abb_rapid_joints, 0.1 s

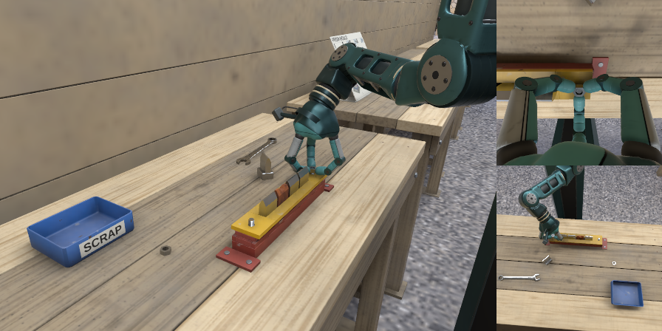R joints 61 -5 97 40 -96 86, 268 -197 49, 0 -1 -100, -81 -58 0, 15, tips 0 -16 136, 14 8 136, -14 8 136. Torso joints 811. Base. Camera 301 563 389, 13 -91 -40, -99 -15 1
MoveAbsJ [61.1,-4.8,97.5,39.7,-96.1,86.3], vmax, fine, tool0;
g_MoveTo 15.4;
Set_thumb [0.0,-16.1,135.9];
Set_index [14.0,8.1,136.1];
Set_middle [-13.6,7.8,135.8];
Set_torso [811.2];
Set_base [0.0,0.0,0.0];

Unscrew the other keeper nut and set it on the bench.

MoveAbsJ [60.0,-10.2,102.6,37.7,-78.6,107.1], vmax, fine, tool0;
g_MoveTo 19.9;
Set_thumb [0.0,-19.1,135.9];
Set_index [16.5,9.6,136.1];
Set_middle [-15.6,8.8,135.7];
Set_base [0.1,0.0,0.0];
